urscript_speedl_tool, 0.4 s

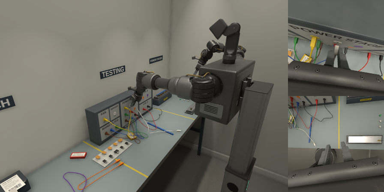R 436 396 1449, -41 91 11, 39 6 92, 30. L -111 602 1303, -40 87 28, 58 0 82, 11. Base. Camera 807, -1 37 93, 100 2 0

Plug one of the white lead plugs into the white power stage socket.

speedl(in_tool([0.000, 0.000, 0.000, 0.00, 0.00, 0.00]), a=5) # right
rq_move(186) # right
speedl(in_tool([0.015, -0.001, 0.009, 0.00, 0.01, 0.00]), a=5) # left
rq_move(255) # left
set_base([0.000, 0.000, 0.000])
